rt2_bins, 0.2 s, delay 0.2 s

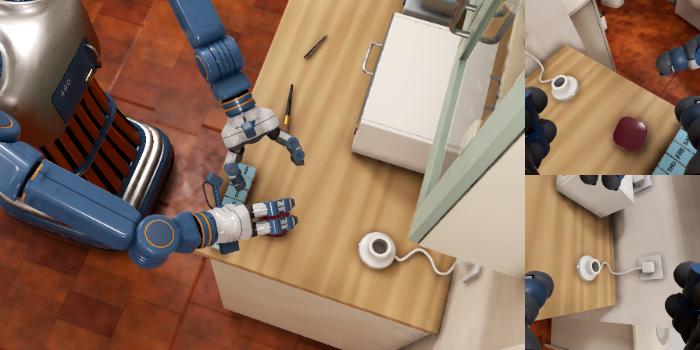R 747 -250 1057, 67 62 -42, 59 -9 80, 91, tips 0 -57 116, 15 56 118, -15 56 118. L 717 -155 1031, 63 -57 -53, -73 -66 -16, 96, tips 0 60 116, 15 -59 117, -15 -59 117. Camera 837 -574 2059, -11 36 -93, 95 32 1

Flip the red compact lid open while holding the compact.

0 128 127 112 128 128 128 55 128 128 128 128 128 128 128 128 128 128 128 113 128 128 128 41 128 128 128 128 128 128 128 128 128
